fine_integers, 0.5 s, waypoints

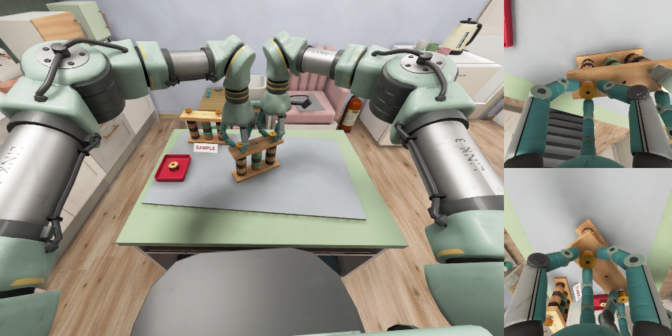R 613 -105 162, 0 0 -100, -74 67 0, 32, tips 0 -24 146, 20 12 146, -22 11 147. L 561 7 164, 0 0 -100, 74 -67 0, 31, tips 0 24 146, 21 -11 146, -21 -11 146. Base. Camera 107 -5 533, 69 -4 -73, -6 -100 0
61348,-10484,16164,-12757,28701,-61,3162,0,-2359,14598,2018,1218,14615,-2152,1123,14680,56123,706,16421,-28711,-12747,-24,3122,0,2360,14570,2081,-1139,14585,-2073,-1108,14559,0,0,0

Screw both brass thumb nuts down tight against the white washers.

61388,-10535,16193,-26795,16393,-8,3513,0,-2558,14698,2168,1288,14624,-2190,1281,14682,56132,700,16377,-16275,-26850,3,3449,0,2521,14668,2151,-1215,14590,-2181,-1249,14642,0,1,0
